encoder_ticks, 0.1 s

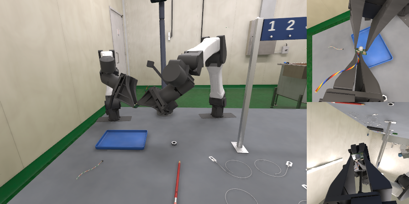R joints 16 -40 149 2 54 -36, 331 -144 175, 58 77 -28, -80 46 -40, 24. L joints 38 27 79 44 46 100, 347 -116 192, -15 -77 -62, -79 47 -39, 4. Camera 900 -64 369, -95 0 -31, 1 100 -3
2224,1591,3739,2066,2666,1634,24,2481,2357,2943,2548,2567,3184,4

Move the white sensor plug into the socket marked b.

2225,1591,3739,2063,2662,1636,14,2481,2352,2944,2552,2572,3184,0
